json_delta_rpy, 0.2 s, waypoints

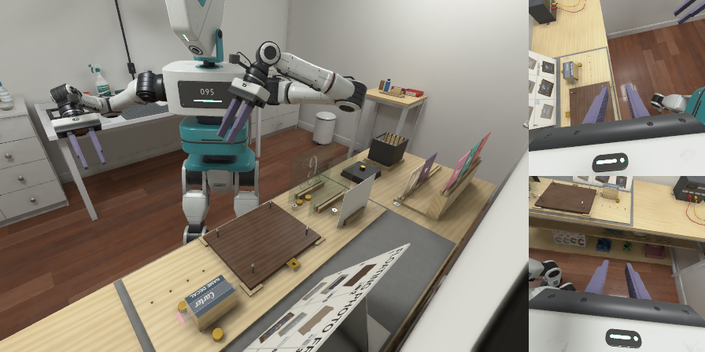R 333 -358 184, 54 46 -71, 64 -77 0, 40. L 373 91 311, 35 -45 -82, -79 -61 0, 41. Base. Camera 1089 192 626, -85 2 -53, 0 100 3

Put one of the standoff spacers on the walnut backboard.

{"right": {"position": {"x": 0.4, "y": 0.9, "z": -0.2}}, "left": {"position": {"x": 0.1, "y": 0.5, "z": -0.1}, "rotation": {"roll": 0.0, "pitch": 0.0, "yaw": 0.2}}, "base": {"forward": 9.9, "left": 0.8, "turn_left": 5.8}}
